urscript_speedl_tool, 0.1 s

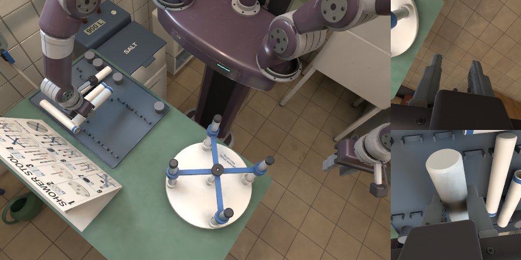R -297 854 449, 6 97 22, -86 -6 50, 29. L 442 633 200, 0 100 0, 97 0 -25, 36. Base. Camera 968, 9 90 42, 99 -10 0

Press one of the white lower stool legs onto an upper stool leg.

speedl(in_tool([0.101, -0.159, -0.161, -0.17, 0.45, -0.30]), a=5) # right
rq_move(255) # right
speedl(in_tool([0.000, 0.000, 0.000, 0.00, 0.00, 0.00]), a=5) # left
rq_move(156) # left
set_base([0.000, 0.000, 0.00])
